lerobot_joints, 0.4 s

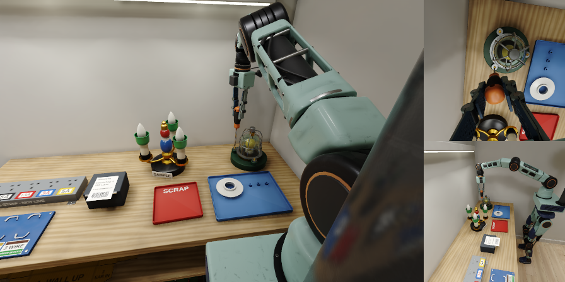R joints -5 63 -26 42 23 78 53, 710 -51 240, 0 0 -100, -91 -41 0, 31. Torso joints 453. Base. Camera -87 187 580, 85 -13 -51, -14 -99 2
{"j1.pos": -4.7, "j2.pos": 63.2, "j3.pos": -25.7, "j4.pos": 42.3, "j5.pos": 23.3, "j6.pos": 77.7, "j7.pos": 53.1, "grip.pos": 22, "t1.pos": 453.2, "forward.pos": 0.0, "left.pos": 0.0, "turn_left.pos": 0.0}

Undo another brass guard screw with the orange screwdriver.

{"j1.pos": -7.2, "j2.pos": 63.9, "j3.pos": -33.1, "j4.pos": 43.4, "j5.pos": 30.0, "j6.pos": 78.4, "j7.pos": 105.3, "grip.pos": 0, "t1.pos": 453.2, "forward.pos": 0.0, "left.pos": 0.0, "turn_left.pos": 0.0}
